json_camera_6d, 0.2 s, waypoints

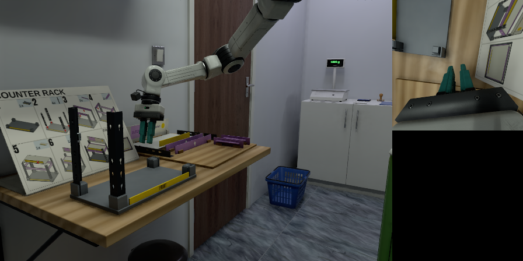R -173 32 1090, -10 98 -15, -96 -5 27, 16. Base. Camera 318, 0 -98 -18
{"arm": {"position": [-0.173, 0.032, 1.090], "rotation": [-0.255, -0.168, -0.952, -0.962, -0.053, 0.267], "gripper": 0.016}, "base": [0.000, 0.000, 0.000]}

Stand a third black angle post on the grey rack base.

{"arm": {"position": [-0.170, 0.028, 1.139], "rotation": [0.254, -0.246, -0.935, -0.960, 0.050, -0.274], "gripper": 0.016}, "base": [0.000, 0.000, 0.000]}
